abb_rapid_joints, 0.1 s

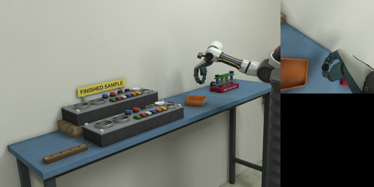R joints 26 21 86 2 -79 29, 554 -423 115, -1 0 -100, 85 -53 0, 19, tips 15 29 124, 24 63 126, 6 63 125, -10 43 56, -22 42 51. Torso joints 442. Base. Camera 106 1447 535, 40 -88 -24, -92 -40 -6
MoveAbsJ [26.0,20.8,85.5,1.7,-79.4,28.5], vmax, fine, tool0;
g_MoveTo 19.1;
Set_thumb [15.2,28.9,124.5];
Set_index [24.3,63.3,125.8];
Set_middle [6.2,62.6,124.7];
Set_ring [-10.1,43.1,55.8];
Set_little [-21.8,41.5,51.2];
Set_torso [441.9];
Set_base [0.0,0.0,0.0];

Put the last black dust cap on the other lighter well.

MoveAbsJ [25.5,21.8,85.8,2.8,-79.1,28.8], vmax, fine, tool0;
g_MoveTo 4.6;
Set_thumb [18.0,50.8,117.5];
Set_index [21.6,51.2,121.7];
Set_middle [5.8,53.8,120.9];
Set_ring [-10.2,43.4,55.6];
Set_little [-21.0,40.7,51.4];
Set_base [19.9,44.6,4.6];
